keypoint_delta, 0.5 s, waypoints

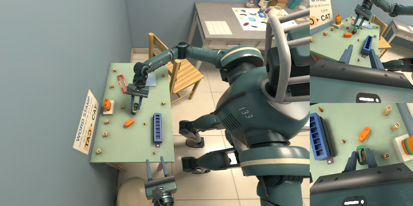R -88 679 369, -17 81 -56, -98 -13 11, 28. L 17 617 80, -20 28 94, 98 -1 21, 49. Base. Camera 744, 2 86 50, 100 -3 0

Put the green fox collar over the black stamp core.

R494515502468498507522504501 L500500500
